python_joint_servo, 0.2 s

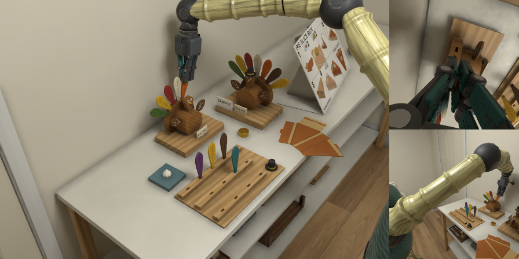R joints 129 30 27 61 -32 -76 105, 924 -403 213, 2 15 -99, -98 18 1, 5. Torso joints 463. Base. Camera 201 707 966, 43 -68 -60, -86 -51 -4
arm.servo_j([2.260, 0.520, 0.471, 1.072, -0.555, -1.323, 1.830])
arm.gripper.move(0.005)
torso.move(0.463)
base.move(0.000, 0.000, 0.000)

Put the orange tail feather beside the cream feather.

arm.servo_j([2.260, 0.520, 0.471, 1.073, -0.555, -1.322, 1.830])
arm.gripper.move(0.015)
